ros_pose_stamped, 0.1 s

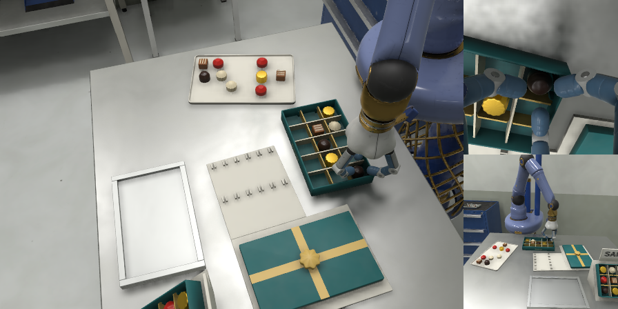R 309 302 932, 1 0 -100, 14 99 0, 30, tips 0 -23 132, 20 11 133, -20 11 133. Camera 581 743 1657, -2 -58 -82, -99 12 -6
pose: {position: {x: 0.3086, y: 0.3023, z: 0.9315}, orientation: {x: 0.071, y: 0.997, z: 0.000, w: 0.003}}
gripper: {position: 0.0297}
thumb: {thumb_x: 0.0000, thumb_y: -0.0232, thumb_z: 0.1323}
index: {index_x: 0.0200, index_y: 0.0107, index_z: 0.1326}
middle: {middle_x: -0.0198, middle_y: 0.0110, middle_z: 0.1330}

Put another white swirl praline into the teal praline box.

pose: {position: {x: 0.3120, y: 0.2971, z: 0.9393}, orientation: {x: 0.071, y: 0.997, z: 0.000, w: 0.003}}
gripper: {position: 0.0306}
thumb: {thumb_x: 0.0000, thumb_y: -0.0234, thumb_z: 0.1324}
index: {index_x: 0.0209, index_y: 0.0121, index_z: 0.1325}
middle: {middle_x: -0.0201, middle_y: 0.0114, middle_z: 0.1330}
